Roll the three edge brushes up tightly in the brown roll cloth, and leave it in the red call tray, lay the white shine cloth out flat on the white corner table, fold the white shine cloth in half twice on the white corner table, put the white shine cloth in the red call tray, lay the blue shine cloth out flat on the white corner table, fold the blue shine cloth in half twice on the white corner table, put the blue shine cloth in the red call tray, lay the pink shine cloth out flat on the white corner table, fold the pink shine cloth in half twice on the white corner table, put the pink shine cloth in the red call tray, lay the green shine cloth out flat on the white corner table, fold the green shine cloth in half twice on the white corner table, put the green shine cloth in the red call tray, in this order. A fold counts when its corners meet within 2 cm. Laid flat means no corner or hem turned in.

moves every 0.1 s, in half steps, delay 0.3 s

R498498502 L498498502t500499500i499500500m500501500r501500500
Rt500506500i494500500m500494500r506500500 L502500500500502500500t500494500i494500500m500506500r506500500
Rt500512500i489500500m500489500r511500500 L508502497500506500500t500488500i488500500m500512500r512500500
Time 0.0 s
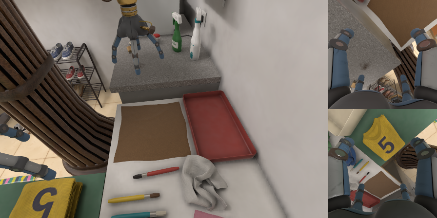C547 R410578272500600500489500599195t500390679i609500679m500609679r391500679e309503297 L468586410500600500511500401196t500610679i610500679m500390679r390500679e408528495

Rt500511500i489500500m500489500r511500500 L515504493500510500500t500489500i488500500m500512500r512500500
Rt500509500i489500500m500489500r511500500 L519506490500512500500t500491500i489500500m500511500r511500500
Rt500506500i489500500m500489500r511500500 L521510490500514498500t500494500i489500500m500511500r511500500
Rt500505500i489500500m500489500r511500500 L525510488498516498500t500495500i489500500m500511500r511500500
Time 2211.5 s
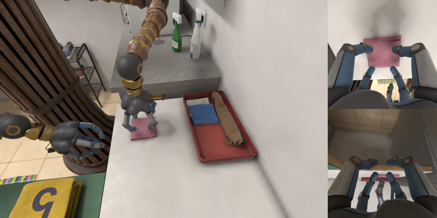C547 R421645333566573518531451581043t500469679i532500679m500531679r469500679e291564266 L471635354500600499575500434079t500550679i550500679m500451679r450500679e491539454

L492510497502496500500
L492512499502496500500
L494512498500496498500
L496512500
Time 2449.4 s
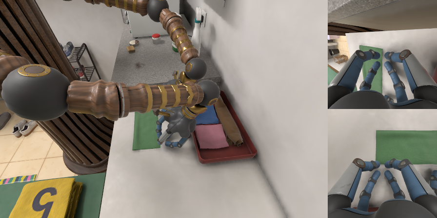C547 R497638333452587495554535576026t500477679i523500679m500523679r477500679e438542301 L492638381450586513560524576026t500523679i523500679m500478679r478500679e491549466

R498470500503500484500 L498470502501500484500
R498472500501500486500e486478475 L496472502501500486500
R498478500501500488500 L496478500501500488500e504476500
R496484500501500492500 L498484500501500492500e503478492
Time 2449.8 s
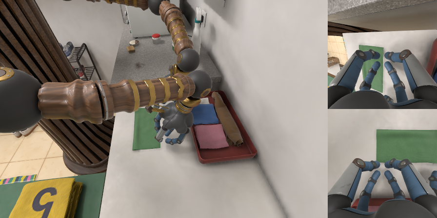C547 R497632333463593496558526577026t500477679i523500679m500523679r477500679e432537291 L492632381462591514563515576026t500523679i523500679m500478679r478500679e492543470

R496490502 L498490500e501492490
L498496500
hold
hold
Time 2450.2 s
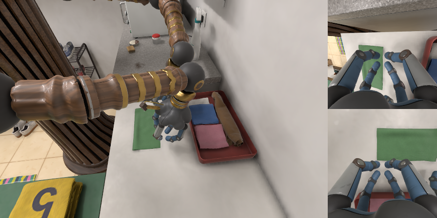C547 R497629333469595496560522577026t500477679i523500679m500523679r477500679e430533287 L492628381468594515564510576026t500523679i523500679m500478679r478500679e493538470

R498498500
hold
R498498498 L496498500
hold
hold
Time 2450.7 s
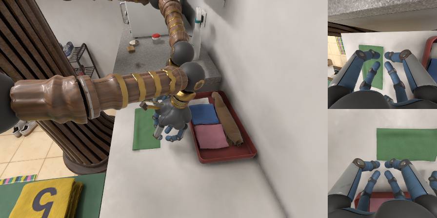C547 R497629333469595496560522577026t500477679i523500679m500523679r477500679e430533287 L492628381468593515564510576026t500523679i523500679m500478679r478500679e493538470

hold
Le498514496
Le494536500
Le492546501
Le490548501
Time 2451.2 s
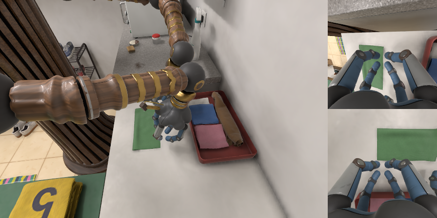C547 R497629333469595496560522577026t500477679i523500679m500523679r477500679e430533287 L492628381468593515564510576026t500523679i523500679m500478679r478500679e493539470

Le490546497
Le492534495
R496498500
hold
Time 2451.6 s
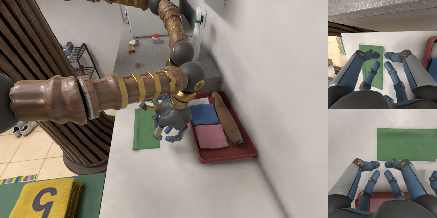C547 R497629333469595496560522577026t500477679i523500679m500523679r477500679e430534287 L492628381467593514564511576026t500523679i523500679m500478679r478500679e491549472

R498498500
hold
hold
R496498502500500498500t500496500i504500500m500505500r496500500 L488498501500500496500t500504500i504500500m500496500r496500500
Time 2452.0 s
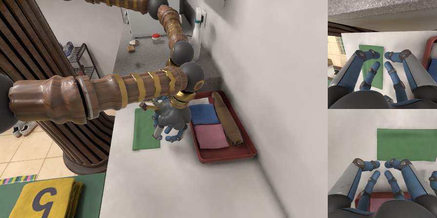C547 R497629333469595496560522577026t500477679i523500679m500523679r477500679e430533287 L492628381468593514564510576026t500523679i523500679m500478679r478500679e490551472

R494498502502500496500t500490500i510500500m500510500r490500500 L476500502498502494500
R494498502502500496500t500485500i515500500m500515500r485500500 L468502503497502492500m500496500
R494500502500500496500t500483500i518500500m500518500r482500500 L462502501497502492500r498500500
R492500503500500494500t500488500i514500500m500514500r486500500 L458502501497504490500
R492500503502500494500t500493500 L456502504497504490500
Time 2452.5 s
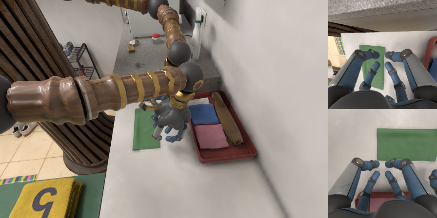C547 R496629333471596497560521577038t500470679i528500679m500528679r472500679e429533285 L489629381471595514565509576032t500526679i526500679m500475679r475500679e490551474

R490498503502500494500 L452504502497504488500
R490500503502500494500 L448504502497504486500e500498502
R490500503502500494500 L446502502497504486500e502494498
R490500505500500494500 L448502502497504488500
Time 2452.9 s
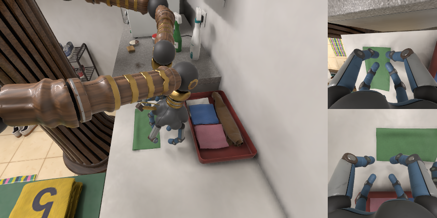C547 R495629333474597497561518577069t500456679i544500679m500544679r456500679e426533282 L481629381478597513567505574034t500527679i527500679m500473679r473500679e490552476

R490500505500500494500 L450502500497506488500
R488500505502500494500t500497500i504500500m500503500r497500500 L452502500497506486500t500503500i503500500m500497500r497500500
R486502505501500492500t500491500i509500500m500509500r491500500 L454502500497506486500t500506500i506500500m500494500r494500500
R485502509501500492500t500486500i514500500m500514500r486500500 L454500498495506486500
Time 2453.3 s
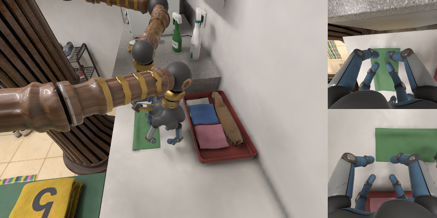C547 R494629334479598498562515577070t500455679i545500679m500545679r455500679e424533280 L470631381489599511570500572034t500527679i527500679m500473679r473500679e490552476

R483500511502500494500t500483500i517500500m500517500r483500500 L454498498495506484500
R483502515501500492500t500487500i515500500m500515500r486500500 L454500500497506482500
R481502518501500492500t500492500i509500500r491500500e491500491 L454500500496506480500e501494468
R480502520499500492500 L452500500494506480500e501492466
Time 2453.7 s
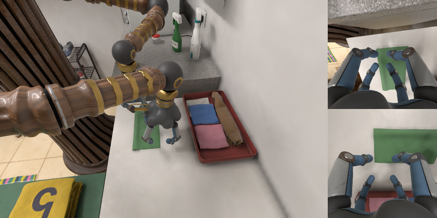C547 R491630335485599498562511577091t500444679i555500679m500555679r445500679e420534276 L460631380501600508573494568044t500532679i532500679m500468679r468500679e490552473

R478502520501500492500 L452500500494506480500
R478504522501500492500 L454500500494506480500
R478504524502500494500 L456500498497508482500
R480504524502500494500 L458500499497506482500
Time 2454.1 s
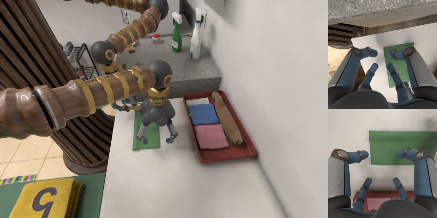C547 R487631339491600499563507578113t500434679i566500679m500567679r434500679e417533273 L450631380516599504574485566045t500532679i532500679m500468679r467500679e490551465

R482504522 L458500501494506480500
R482504522500500496500 L460500501494506480500t500503500i503500500m500497500r497500500e495484440
R482504524500500496500 L462500501497506482500t500504500i504500500m500496500r496500500e493476432
R484506521 L460500501497506482500i504500500e488474425
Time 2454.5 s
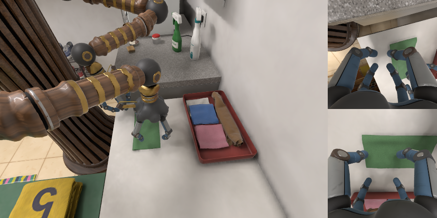C547 R483632344496600500563503578114t500433679i566500679m500567679r434500679e416535272 L442631379530595499574477563045t500532679i532500679m500468679r467500679e489552454

R484508523502500498500 L460502501497506482500t500502500e485466417
R484508525 L460500503497508482500e479462411
R484508527500500498500 L460500505497506482500e471466408
R484508527 L462500505494506480500e464470407
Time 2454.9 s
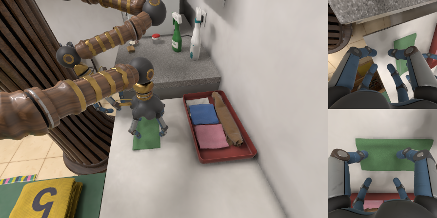C547 R480634348498600500563501577114t500433679i566500679m500567679r434500679e416536272 L434631379543590494573468560053t500536679i536500679m500464679r464500679e486546436

R486508525500500498500 L464500505495506482500e457472409
R488508521 L466500505497506484500e453476415
R491510515 L472500504499504486500e454482427
R495510510 L476500506499504488500e459490443
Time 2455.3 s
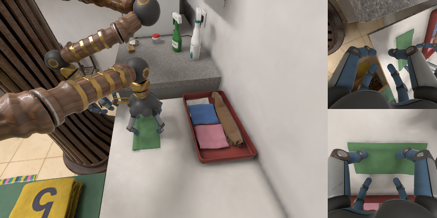C547 R476636354499600500563500577114t500433679i566500679m500567679r434500679e417538274 L426631379556582488571460558054t500537679i537500679m500464679r464500679e478539415

R498510506 L480500504497504490500e466490455
R498510504 L486500503497502492500e473488464
R498510502 L492500503
R498508502
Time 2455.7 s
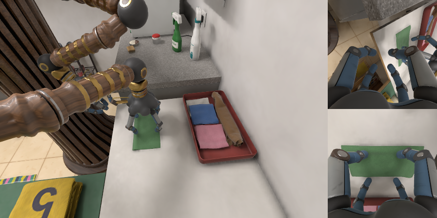C547 R475638356500600500563500577114t500433679i566500679m500567679r434500679e418539275 L420631379563576484569454556054t500537679i537500679m500464679r464500679e469537401

R500508502
R500508502
R498506502e502500502
R498504502
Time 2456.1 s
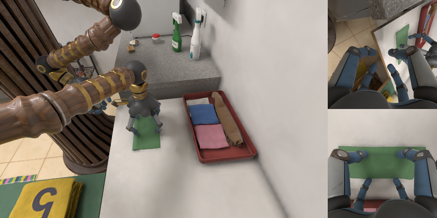C547 R475641356500600500563500577114t500433679i566500679m500567679r434500679e418541275 L419632379565574483568453556054t500537679i537500679m500464679r464500679e467536398

R498504502
hold
R498502502
hold
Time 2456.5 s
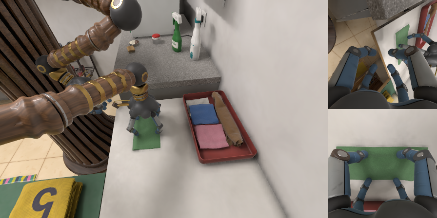C547 R475642356500600500563500577114t500433679i566500679m500567679r434500679e418541275 L419632379565574484568453556054t500537679i537500679m500464679r464500679e467536398

R498502502500500500500
Ri501500500
hold
Rr499500500
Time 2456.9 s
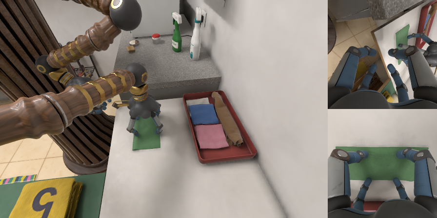C547 R475643356500600500563500577114t500433679i566500679m500567679r434500679e418541275 L419632379565574484568453556054t500537679i537500679m500464679r464500679e467536398

hold
Rr499500501
hold
L498500504
Ri501500501
L500500502
Ri501500501
Ri502500500
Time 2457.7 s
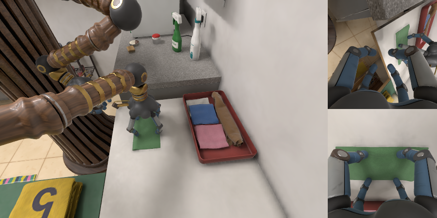C547 R475643356501600500563499577114t500433679i566500679m500567679r434500679e418541275 L419632379565574484568453556054t500537679i537500679m500464679r464500679e467536398

R498504502500494500500m499500501r498500500
R496504502500482500500
R494504502500474500500
R492502503500472502500
R490502501498472502500m501500500
